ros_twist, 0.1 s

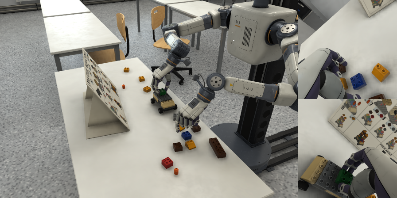R 605 11 847, 0 0 -100, 100 -1 0, 26, tips 15 26 124, 24 67 125, 6 67 125, -10 43 56, -22 42 51. L 621 288 819, 0 -1 -100, -100 -3 0, 49, tips 15 -4 124, 15 -91 125, 6 -44 74, -10 -41 66, -21 -39 59. Base. Camera 1066 959 1455, -32 -78 -53, -92 39 -2

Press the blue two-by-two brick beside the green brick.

right_twist: {linear: {x: -0.001, y: 0.000, z: -0.004}, angular: {x: 0.00, y: 0.00, z: 0.00}}
right_gripper: {position: 0.011}
right_thumb: {thumb_x: 0.000, thumb_y: 0.000, thumb_z: 0.000}
right_index: {index_x: 0.000, index_y: 0.000, index_z: 0.000}
right_middle: {middle_x: 0.000, middle_y: 0.000, middle_z: 0.000}
right_ring: {ring_x: 0.000, ring_y: 0.000, ring_z: 0.000}
right_little: {little_x: 0.000, little_y: 0.000, little_z: 0.000}
left_twist: {linear: {x: 0.000, y: 0.005, z: 0.000}, angular: {x: 0.00, y: 0.00, z: 0.00}}
left_gripper: {position: 0.049}
left_thumb: {thumb_x: 0.000, thumb_y: 0.000, thumb_z: 0.000}
left_index: {index_x: 0.000, index_y: 0.000, index_z: 0.000}
left_middle: {middle_x: 0.000, middle_y: 0.000, middle_z: 0.000}
left_ring: {ring_x: 0.000, ring_y: 0.000, ring_z: 0.000}
left_little: {little_x: 0.000, little_y: 0.000, little_z: 0.000}
cmd_vel: {linear: {x: 0.000, y: 0.000}, angular: {z: 0.00}}
